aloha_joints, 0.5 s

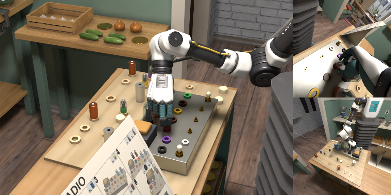R joints 11 23 103 63 -103 -66, 400 -233 105, -2 2 -100, 10 99 2, 28, tips 15 25 124, 24 69 125, 6 68 125, -10 41 62, -22 41 55. Torso joints 458. Base. Camera 483 873 882, -2 -85 -53, -100 2 0
[0.199, 0.399, 1.806, 1.101, -1.793, -1.146, 0.29, 0.015, 0.025, 0.124, 0.024, 0.069, 0.125, 0.006, 0.068, 0.125, -0.010, 0.041, 0.062, -0.022, 0.041, 0.055, 0.458, 0.000, 0.000, 0.000]

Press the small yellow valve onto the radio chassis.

[0.221, 0.497, 1.890, 1.212, -1.797, -1.012, 0.28, 0.015, 0.026, 0.125, 0.024, 0.068, 0.125, 0.006, 0.068, 0.125, -0.010, 0.040, 0.065, -0.021, 0.039, 0.060, 0.458, 0.000, 0.000, 0.000]
